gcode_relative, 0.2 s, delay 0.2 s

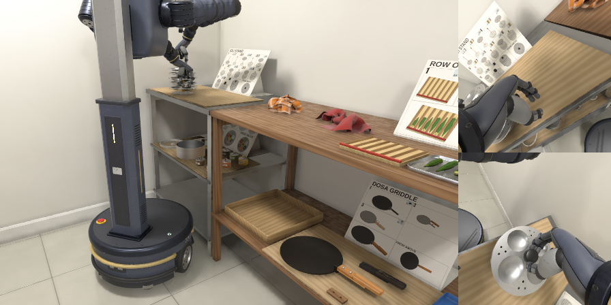R 497 -33 1033, -3 -21 -98, 15 97 -21, 26, tips 15 26 124, 24 68 125, 7 66 125, -10 43 56, -22 42 51. L 323 -128 937, 0 0 -100, -73 68 -1, 22, tips 15 -28 124, 23 -65 126, 6 -65 125, -10 -40 66, -21 -39 59. Base. Camera -1332 -841 1168, 91 26 -33, 28 -96 2

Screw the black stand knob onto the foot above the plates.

T1 G91 G1 X-0.4 Y-1.0 Z-0.3 A0.2 B0.0 C-18.2 S11.1
T2 G91 G1 X0.0 Y0.0 Z0.0 A0.0 B0.0 C0.0 S21.8
